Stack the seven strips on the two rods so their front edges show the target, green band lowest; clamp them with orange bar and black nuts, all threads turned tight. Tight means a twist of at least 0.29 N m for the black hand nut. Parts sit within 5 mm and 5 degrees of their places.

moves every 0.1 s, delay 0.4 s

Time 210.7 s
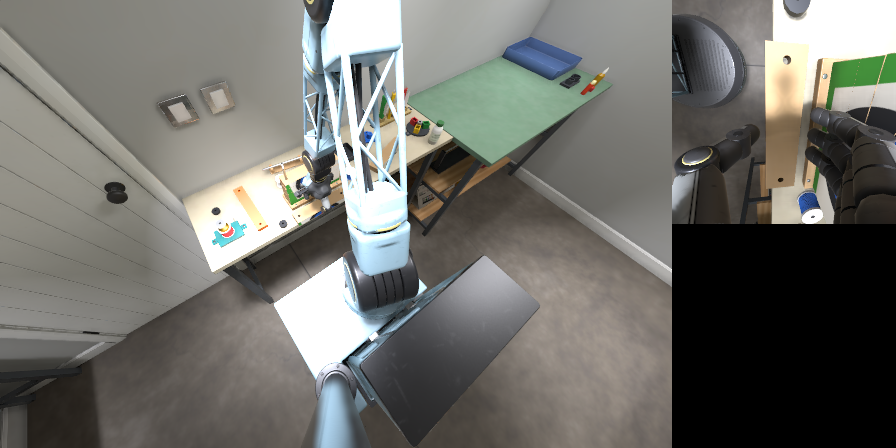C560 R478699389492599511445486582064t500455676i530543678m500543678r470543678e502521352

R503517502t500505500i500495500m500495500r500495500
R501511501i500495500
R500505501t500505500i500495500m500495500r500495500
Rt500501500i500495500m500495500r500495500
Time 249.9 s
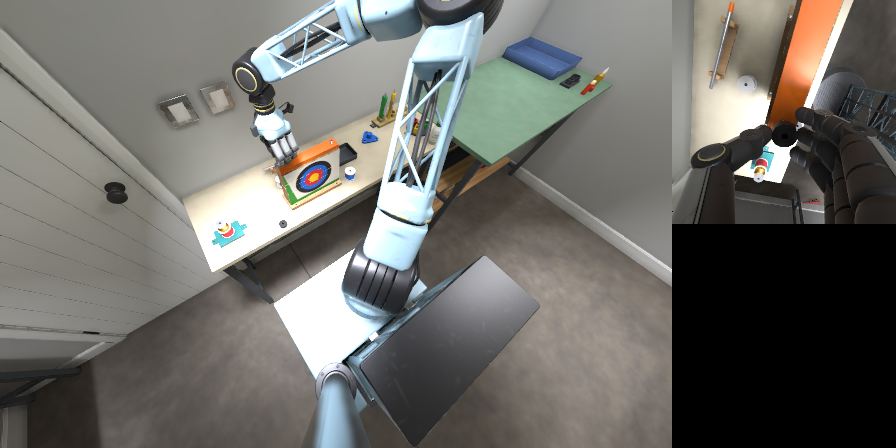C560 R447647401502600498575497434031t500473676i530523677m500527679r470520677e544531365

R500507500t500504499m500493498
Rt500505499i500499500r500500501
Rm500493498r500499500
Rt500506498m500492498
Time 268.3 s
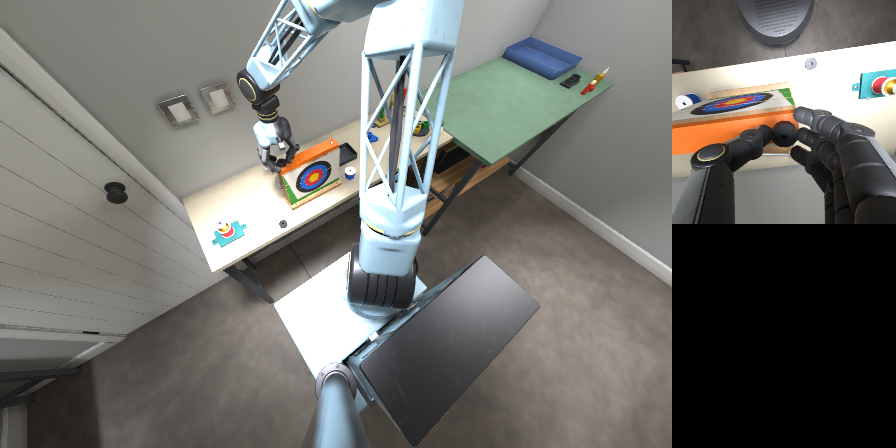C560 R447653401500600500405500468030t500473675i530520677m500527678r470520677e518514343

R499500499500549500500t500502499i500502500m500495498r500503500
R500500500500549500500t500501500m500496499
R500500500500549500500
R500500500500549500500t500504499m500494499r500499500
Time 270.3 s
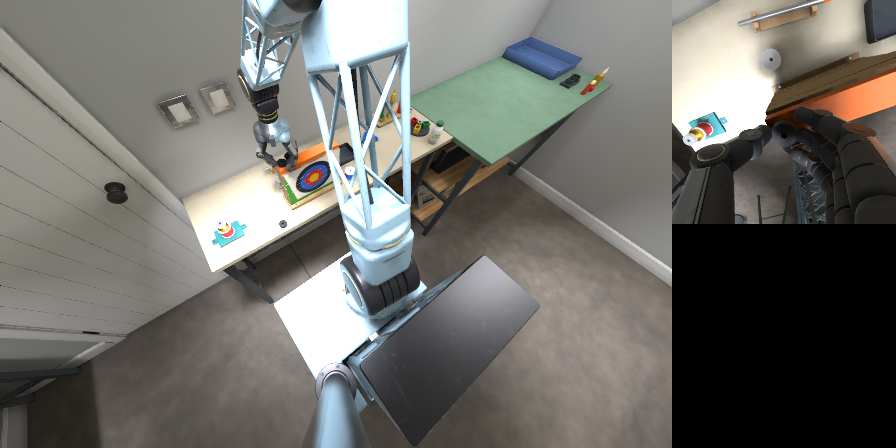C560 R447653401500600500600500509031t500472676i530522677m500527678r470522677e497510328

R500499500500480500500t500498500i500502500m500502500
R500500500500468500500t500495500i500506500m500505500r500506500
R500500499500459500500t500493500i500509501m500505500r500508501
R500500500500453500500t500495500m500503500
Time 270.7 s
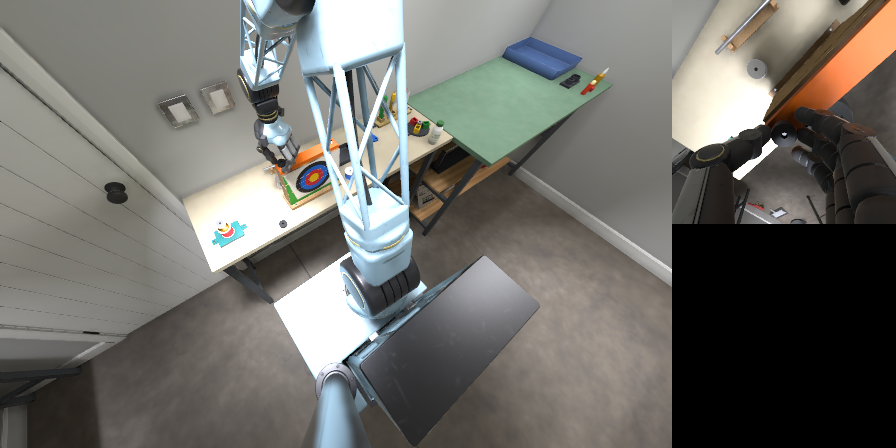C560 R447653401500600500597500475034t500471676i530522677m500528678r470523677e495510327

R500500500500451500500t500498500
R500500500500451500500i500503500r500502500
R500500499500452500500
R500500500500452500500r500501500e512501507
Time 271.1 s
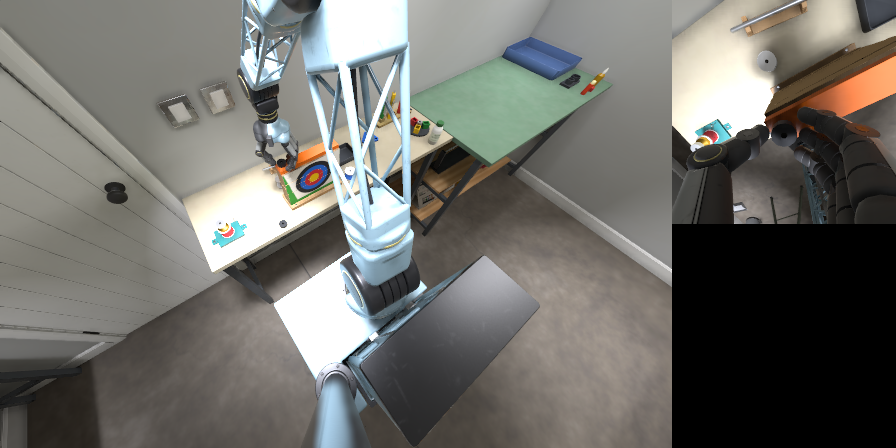C560 R447653401500600500599500514041t500467676i530527678m500532679r470528678e497510328

R500500500500451500500
R501500501500451500500
R501500500500451500500
R500500499500452500500
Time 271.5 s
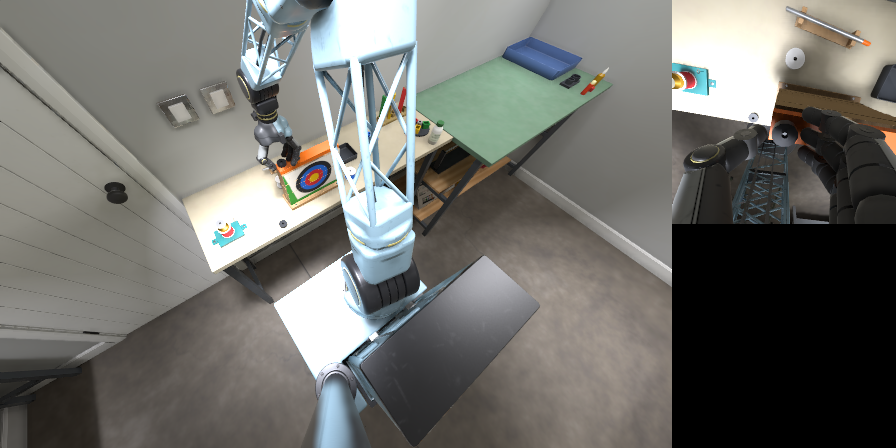C560 R447653401501600500568500573045t500465676i530532678m500533679r470532678e500510330

R500500499500452500500
R500500500500451500500
R500500500500451500500
R500500500500451500500e514503510
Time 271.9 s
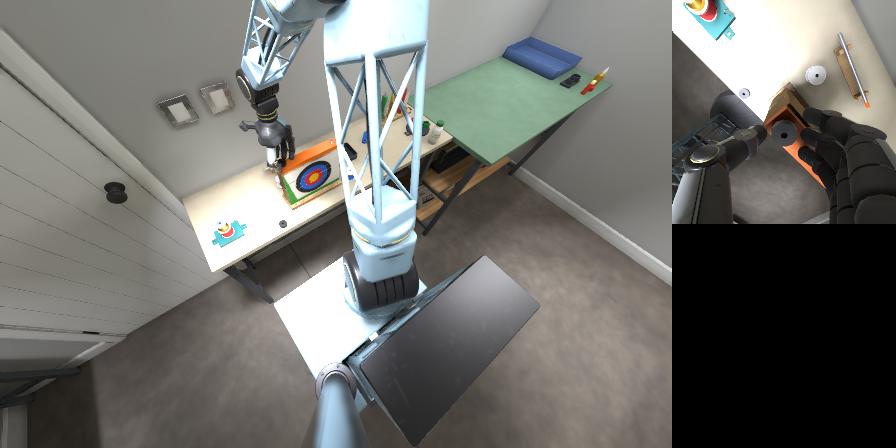C560 R447653401501600500507500600045t500465676i530533678m500533679r470532678e504510333

R501500500500452500500
R501500501500452500500
R500500500499451500500
R499500500499450500500
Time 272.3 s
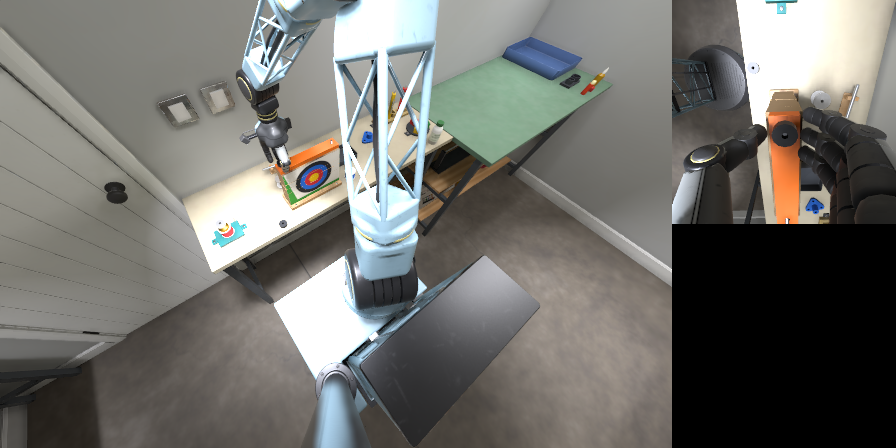C560 R447653401501600501443500582045t500465676i530533678m500533679r470532678e508511335

R500500500500449500500
R501500501500449500500
R500500500500449500500e518506514
R500500500500450500500
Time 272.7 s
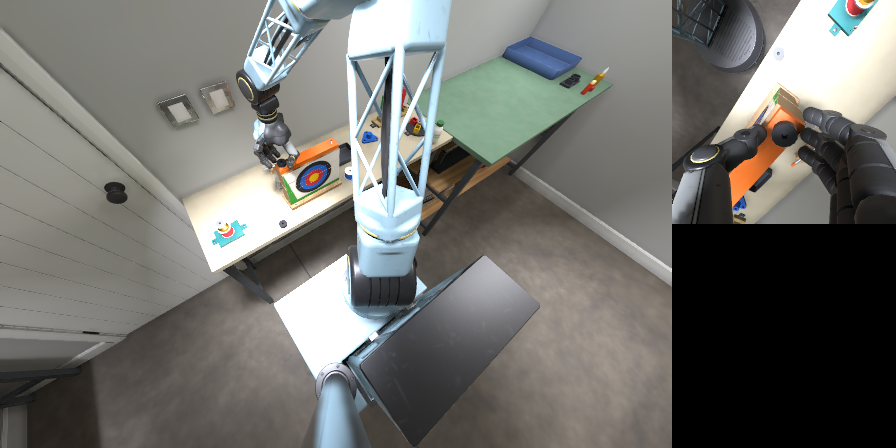C560 R447653401500600500404500528045t500465676i530533678m500533679r470532678e513512339

R500500500500449500500
R500500500500448500500
R499500500500448500500
R500500500500448500500e523513520
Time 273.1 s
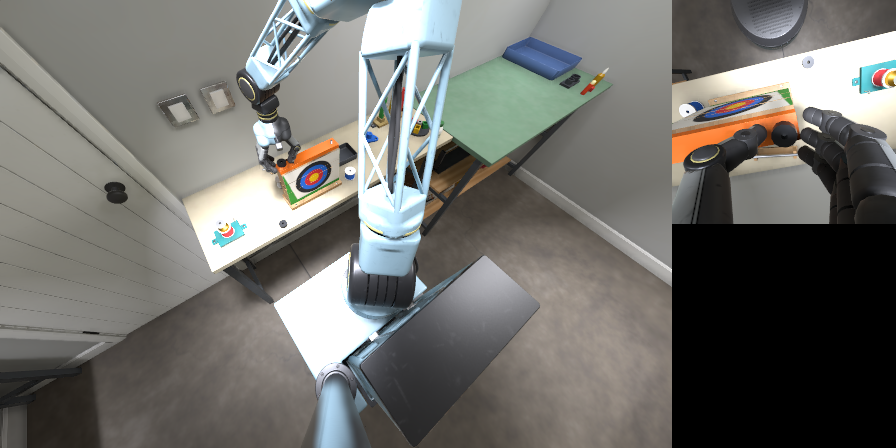C560 R447653401500600500409500459045t500465676i530533678m500533679r470532678e519514344

R500500500500447500500
R500500500500447500500
R500501500500447500500
R500500500500451500500t500503500i500497500m500496500r500497500
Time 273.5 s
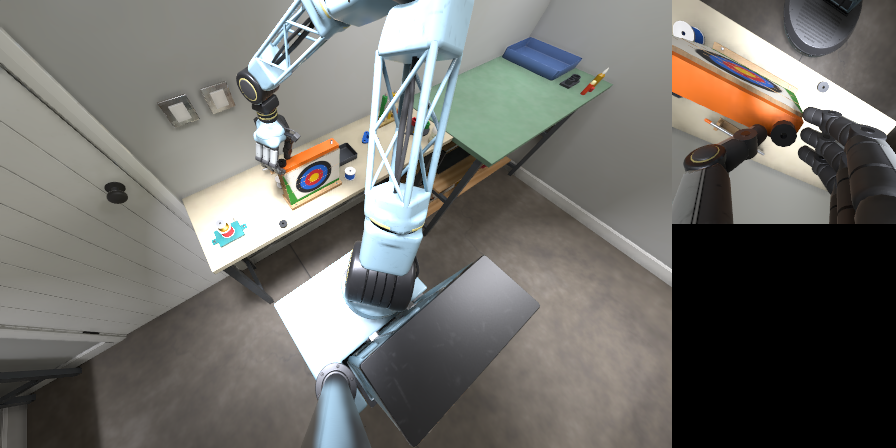C560 R447653401501600500459500409045t500465676i530533678m500533679r470532678e527518350

R500500500500459500500t500505500i500495500m500494500r500495500
R500500500500471500500t500506500i500495500r500495500
R500501500500485500500t500505500i500495500m500494500r500495500
Rt500505500i500495500r500496500
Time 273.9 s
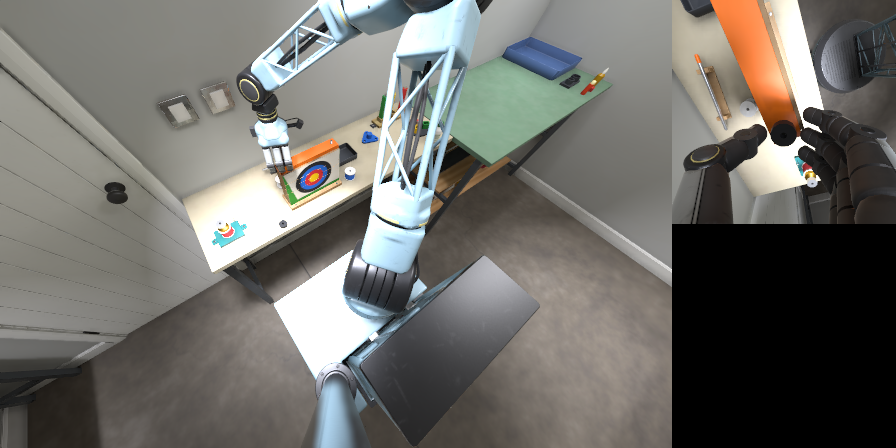C560 R447653401501600500531500405045t500465676i530533678m500533679r470532678e536524358

Rt500506498i500497499m500496498r500497499
Rt500514495i500494498m500492497r500493498
Rt500518493i500493497m500489496r500492497
R500500499500509500500t500516494i500494498m500490497r500494498
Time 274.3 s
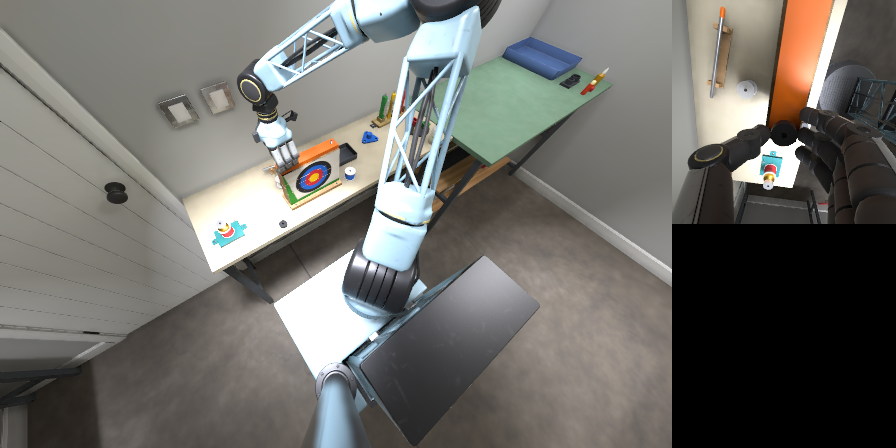C560 R447653401501600500568500427034t500470676i530528678m500527679r470527678e541529364

R501499499500521500500t500515495i500496499m500488497r500496499
R501499498500536500500t500513496
R501499498500546500500t500512496m500488497e482483480
R501499498500553500500t500511497i500501501r500501501
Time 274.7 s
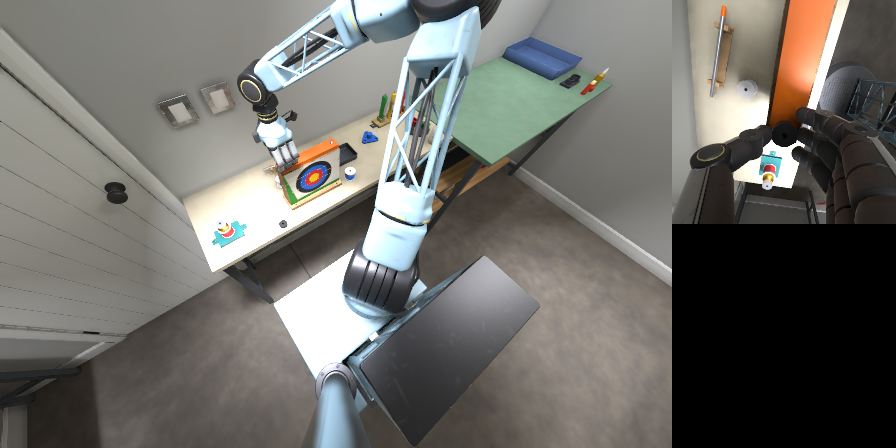C560 R447653401500600500568500427030t500473675i530522676m500527678r470521676e541529364

R501499499500554500500t500511497m500490498
R500499498500555500500t500509498i500502501r500502501
R500499499500555500500t500509498m500491498
R501499499500554500500t500507498i500503500m500493498r500503500
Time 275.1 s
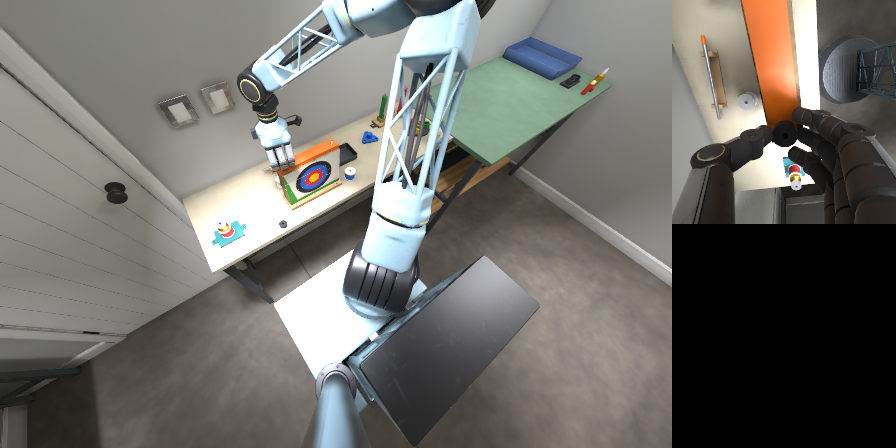C560 R447653401500600500532500405030t500474675i530518675m500527678r470517675e536524358

R500500499500553500500t500506499i500503501r500503501e482490483
R500500499500552500500t500504499i500503501m500494499r500503501
R500500499500552500500
R500499499500552500500m500493498
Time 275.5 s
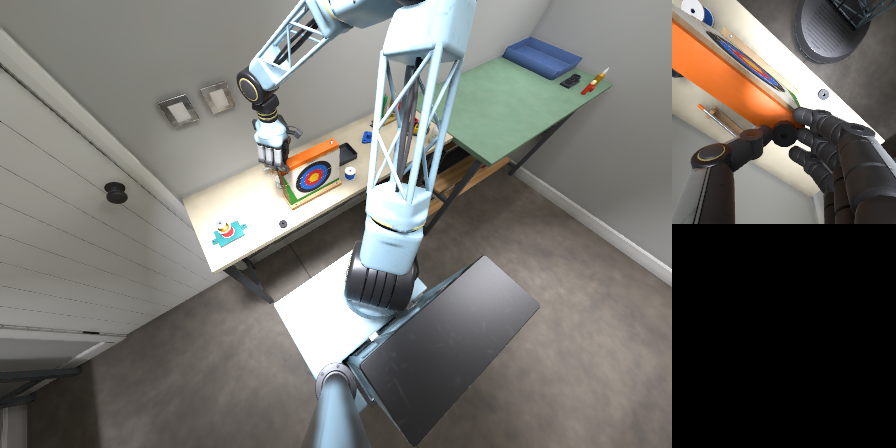C560 R447653401500600500459500409030t500473676i530520676m500526678r470519676e527518350

R500500499500551500500
R500500499500550500500
R500500499500549500500m500494498r500501500
R500500499500549500500e489496492
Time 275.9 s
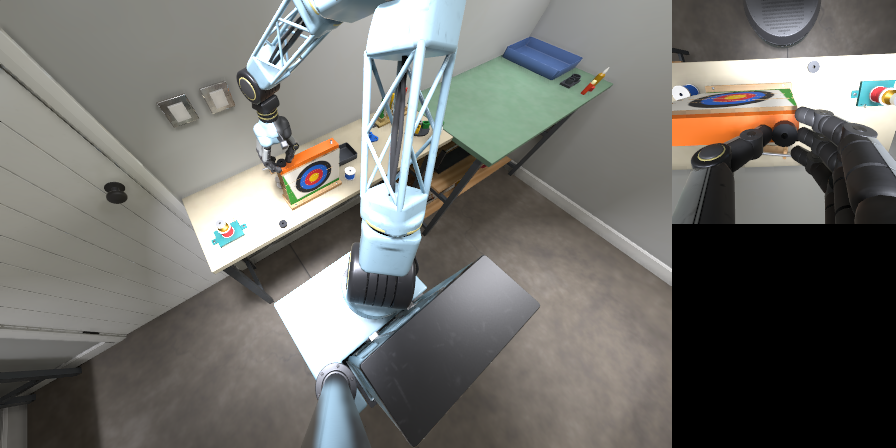C560 R447653401500600500409500459031t500473676i530523677m500527679r470522677e519514344

R500500499500549500500
R500500500500549500500t500506498i500499500m500492498r500499500
R500500500500549500500
R500499500500549500500t500506498m500491498r500498500
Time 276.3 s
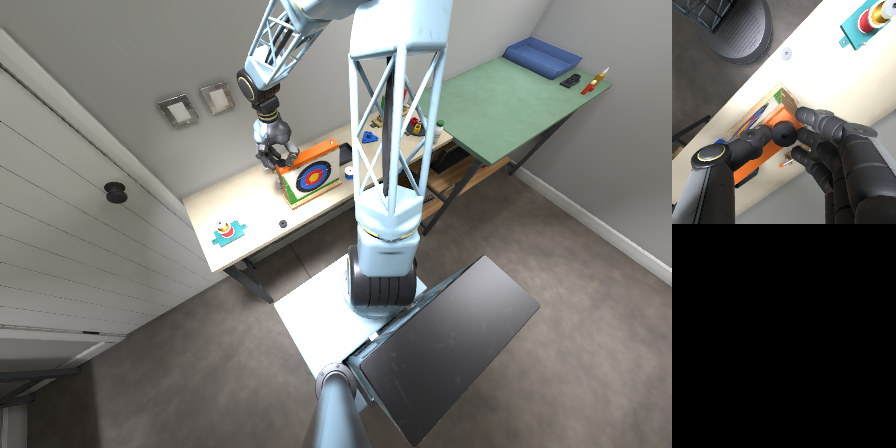C560 R447653401500600500404500528031t500472676i530523677m500527678r470522677e513512339

R500499500500549500500
R500500500500549500500
R500500500500549500500t500505499m500493499
R500500500500549500500r500501500e493499495
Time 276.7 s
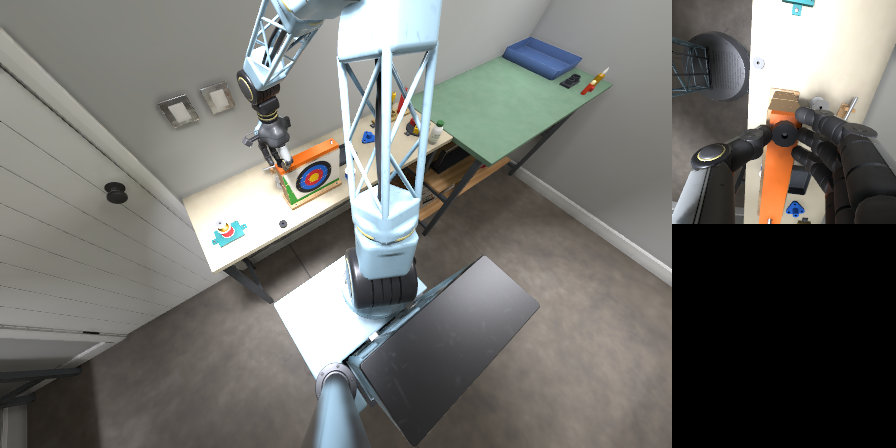C560 R447653401500600500443500582031t500473676i530522677m500527678r470522677e508511336

R500500500500548500500t500504499i500501500
R500500500500548500500
R500500500500547500500t500503499m500494498r500501500
R500500500500547500500i500501500r500501500
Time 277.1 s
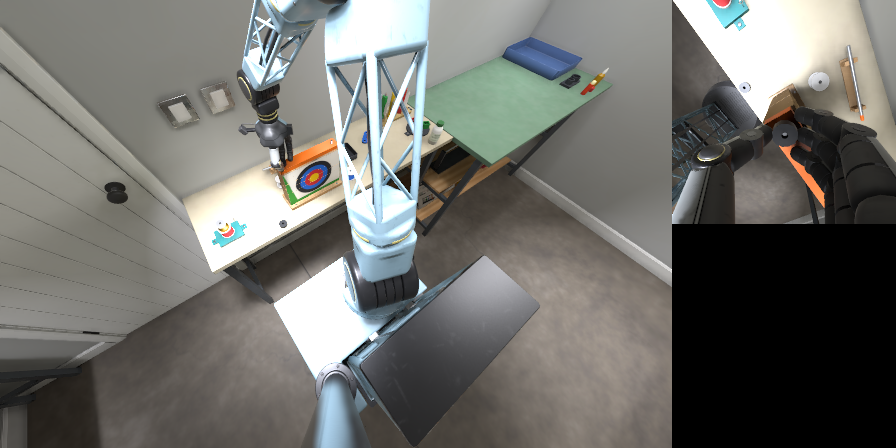C560 R447653401500600500507500600031t500473676i530522677m500527679r470521677e504510332

R500500500500547500500t500503499
R500500500500547500500t500504499m500494498
R500500500500547500500t500506498i500499500m500493498r500499500
R500500500500545500500t500505499m500495499
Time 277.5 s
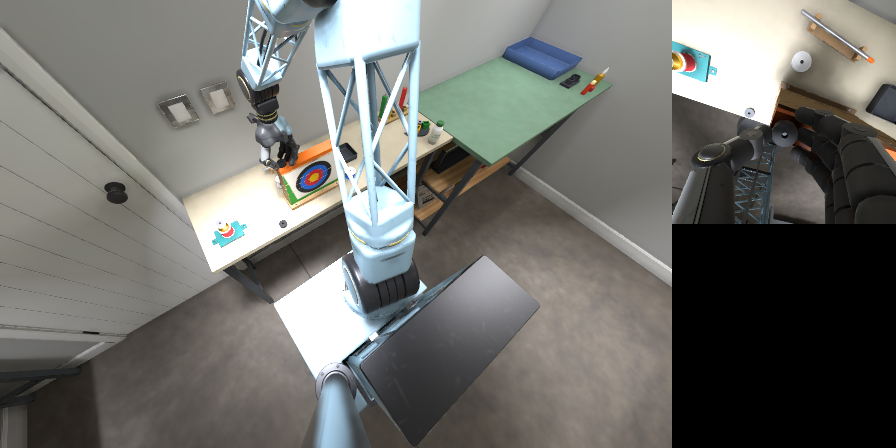C560 R447653401500600500568500574031t500472676i530523677m500527679r470522677e501510330

R500500500500540500500t500501500i500499500m500499500r500499500
R500499500500531500500t500499500i500501500m500501500r500501500e498500498
Ri500502500r500502500
R501499500500500500500t500499500m500501500r500503500
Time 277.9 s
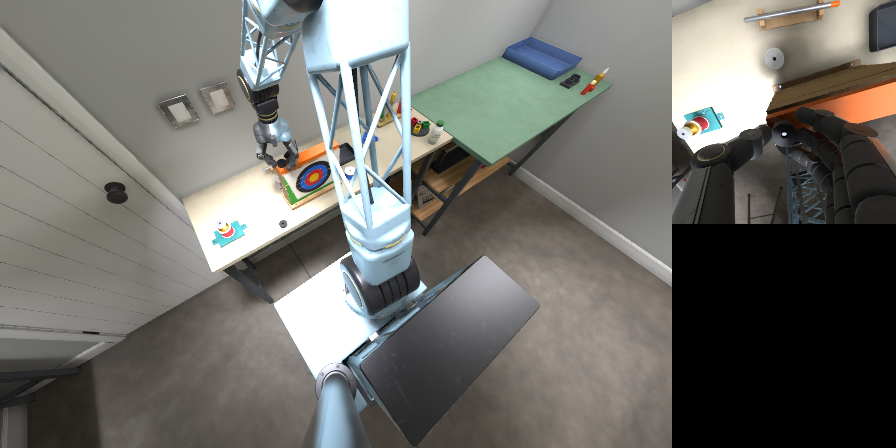C560 R447653401500600500598500517031t500472676i530523677m500526679r470522677e497510328

R501499500500485500500t500498500i500503500m500501500
R500500500500474500500t500496500i500504500m500503500r500504500
R500500500500463500500t500493499i500507500m500505499r500508500
R500500500500456500500t500495499
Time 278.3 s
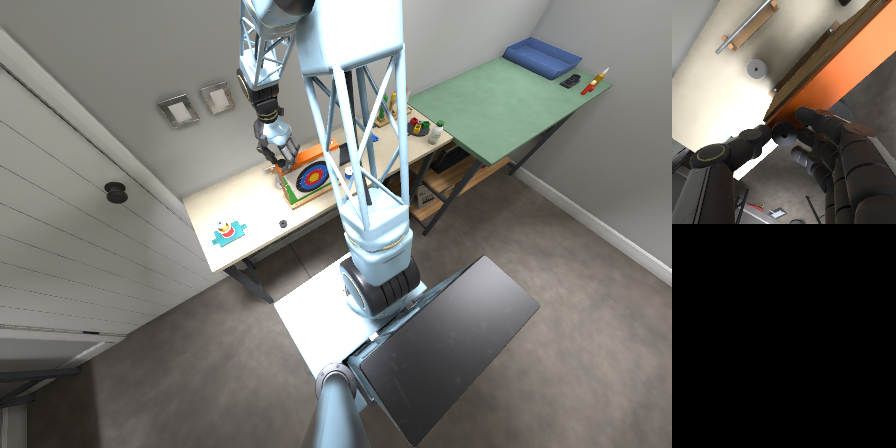C560 R447653401500600500597500474034t500471676i530523677m500528679r470522677e495510327

R500500499500452500500t500497500i500505501
R500500499500451500500m500501500r500503501
R500500500500451500500
R501500500500451500500
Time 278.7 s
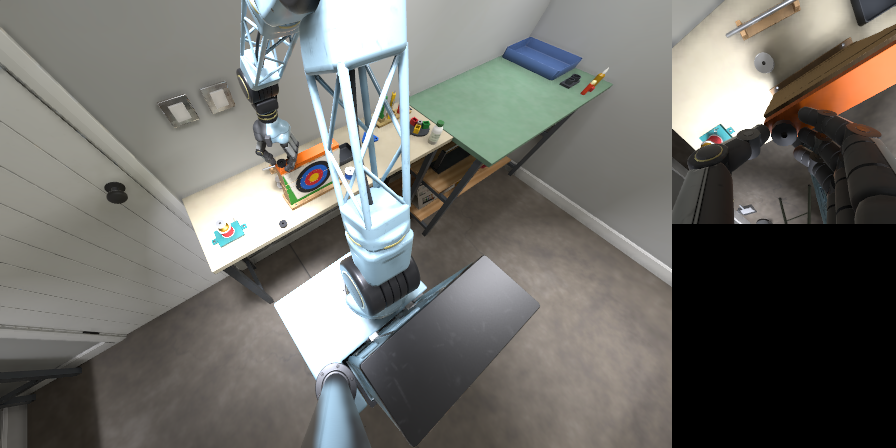C560 R447653401501600500600499506039t500468676i530527677m500530679r470527677e497510328

R501500500500451500500
R501500500500452500500e512501508
R500500500500452500500
R500500500500452500500
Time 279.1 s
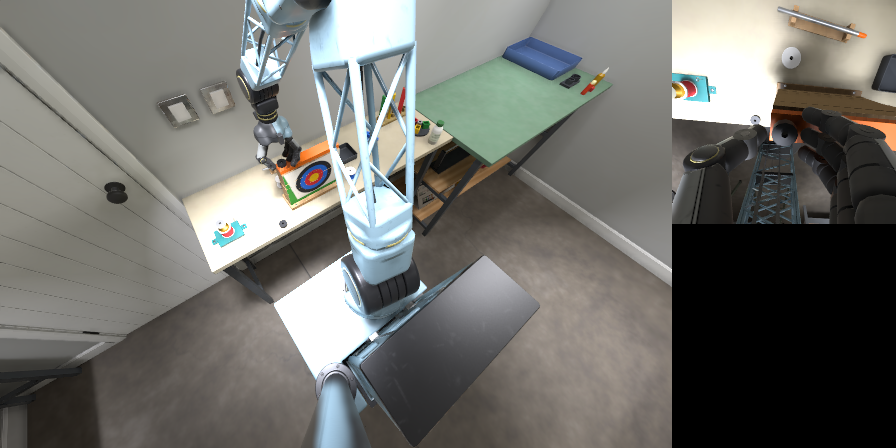C560 R447653401501600500574499567045t500465676i530532678m500533678r470533678e500510330

R500500500500451500500
R500500500500451500500
R501500500500451500500
R501500500500452500500
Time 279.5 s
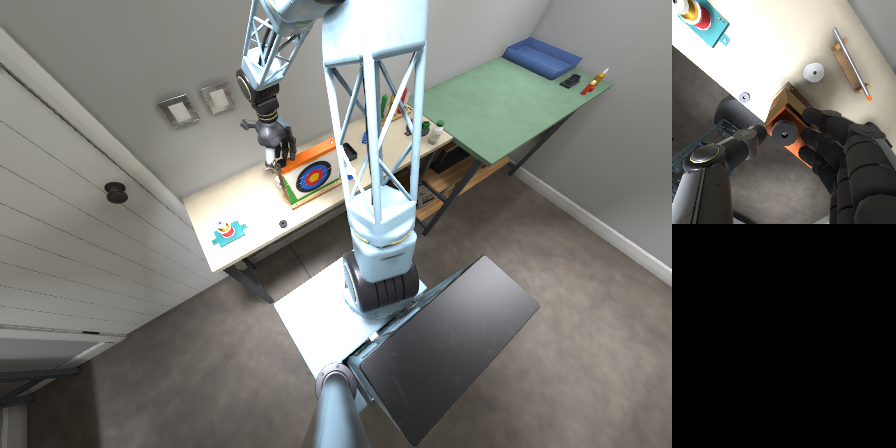C560 R447653401501600500516499599045t500465676i530532678m500533678r470533678e504510332

R500500500500452500500
R500500500500451500500e514504511
R500500501500451500500
R501500501500450500500
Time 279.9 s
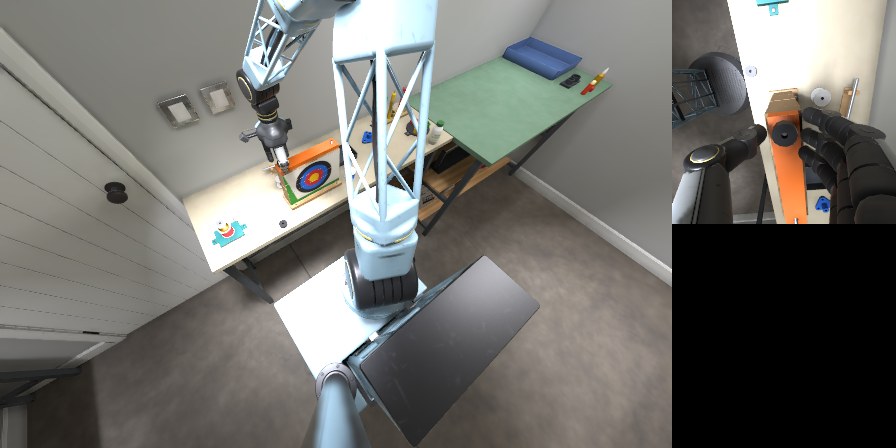C560 R447653401500600501450500587045t500465676i530532678m500533678r470533678e508511335

R500500500500450500500
R500500499500450500500
R500500500500449499500
R500500500500449500500e517507515
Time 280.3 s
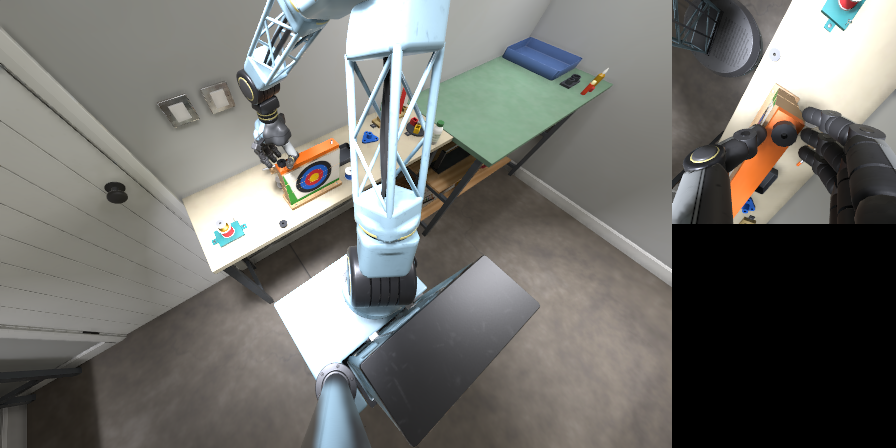C560 R447653401500600501407500536045t500465676i530532678m500533678r470533678e513512338

R499500500500449500500
R501500500500449500500
R500500500500448500500
R499500500500448500500e522513519
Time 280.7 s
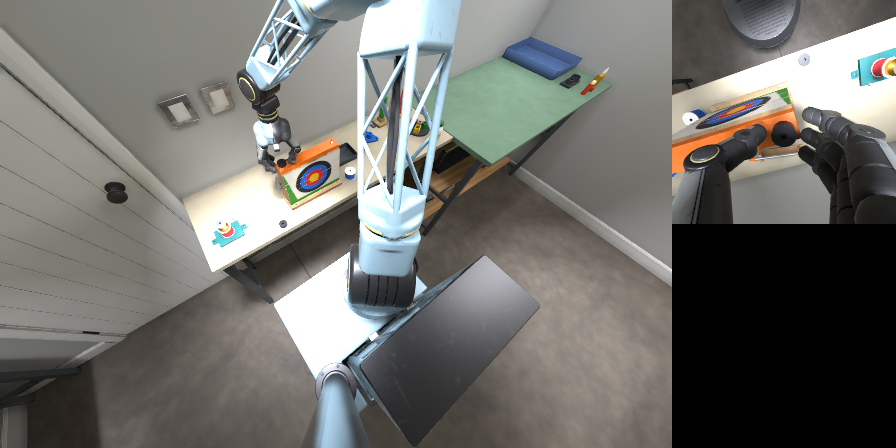C560 R447653401500600500406500467045t500465676i530532678m500533678r470533678e518514343

R500500500500447500500
R501500500500447500500
R500500500500447500500
R499501500500448500500t500501500i500499500m500499500r500498500
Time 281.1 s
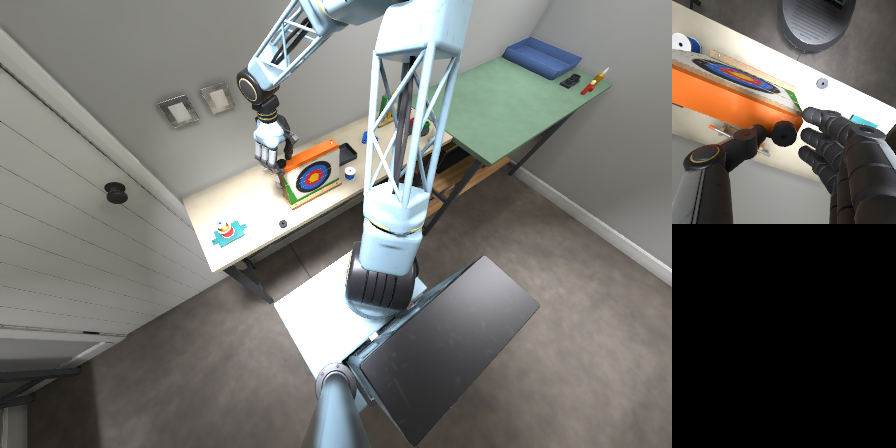C560 R447653401500600500451500413045t500465676i530532678m500533678r470533678e525517349

R499501500500455500500t500505500i500495500m500495500r500495500
R500500500500464500500t500508500m500492500r500494500
R500500499500478500500t500505500i500495500m500495500r500494500
R500500500t500505500i500495500m500495500r500494500
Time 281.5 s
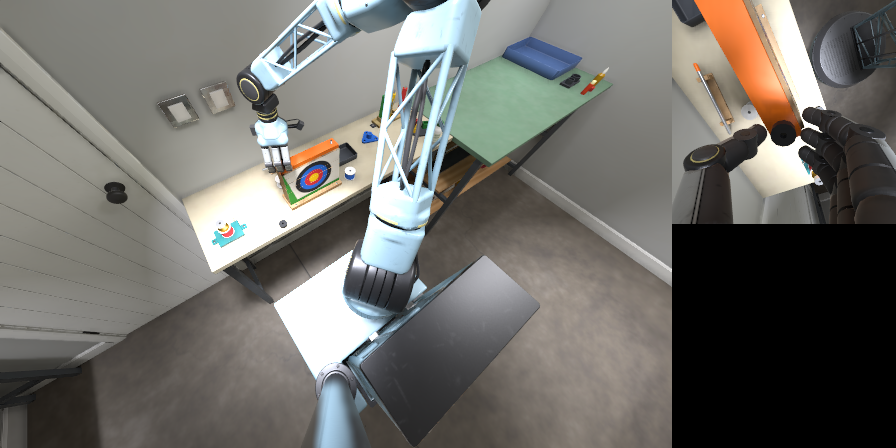C560 R447653401500600500522500402045t500465676i530532678m500533678r470533678e534523357

Rt500501500i500495500m500499500r500495500
Rt500509498i500496499m500495499r500496499
Rt500520493i500492497m500489497r500492497
R500500499500504500500t500528488i500488495m500484495r500488495
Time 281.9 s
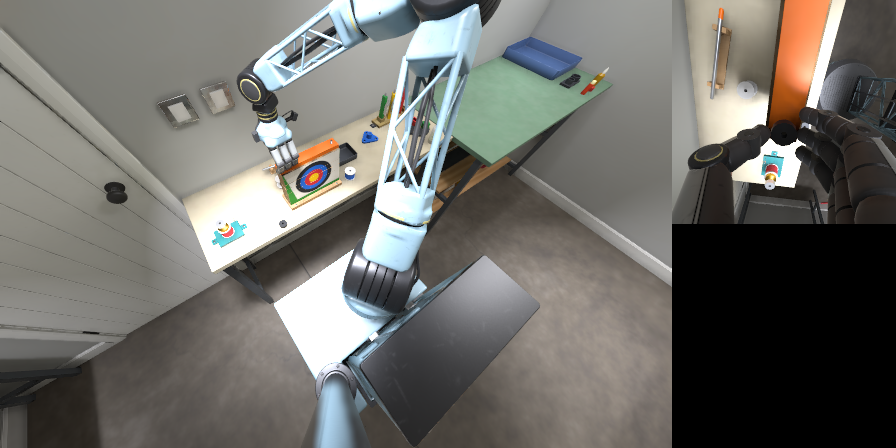C560 R447653401500600500567500426034t500470676i530528678m500527678r470528678e541529363

R501500499500515500500t500524490i500491497m500485495r500491496
R501500498500528500500t500522491i500494498m500483495r500494498
R502499498500541500500t500519493i500499500r500498500e484484483
R502499498500550500500t500518494m500484496r500500501
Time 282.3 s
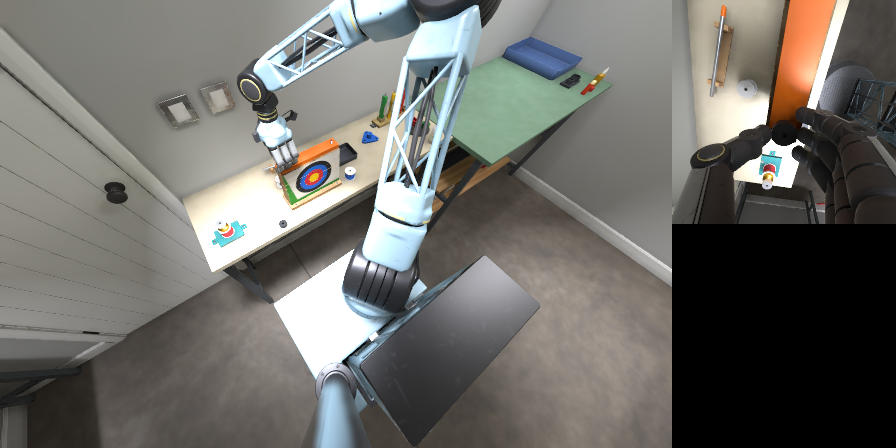C560 R447653401500600500568500427031t500473676i530522677m500527678r470522677e541529363

R501499498500554500500t500517494i500501501r500501501
R501499497500555500500t500515495i500502501m500485496r500502501
R501499497500555500500t500514495i500503501m500486496r500503501
R501500498500555500500t500512496i500503501m500487496r500503501
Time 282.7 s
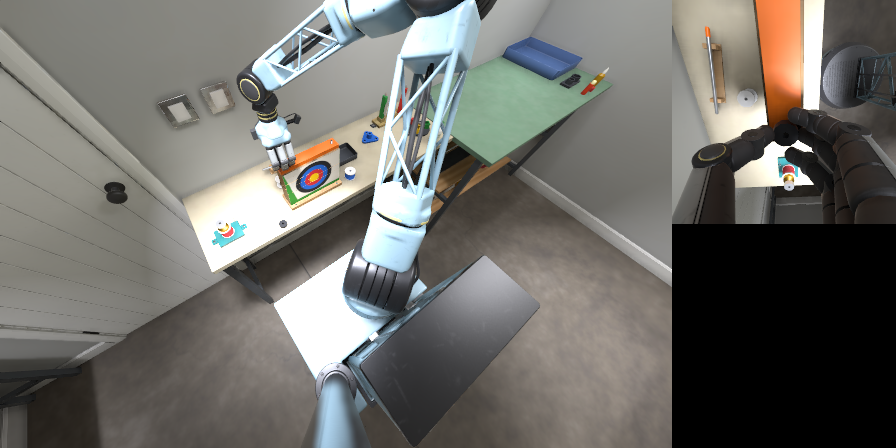C560 R447653402500600500540500409029t500475675i530513674m500528678r470512674e537525359

R500500498500554500500t500511496i500503501m500488497r500503501e480489482
R500499498500553500500t500511497
R500500498500552500500
R499500498500552499500t500512496
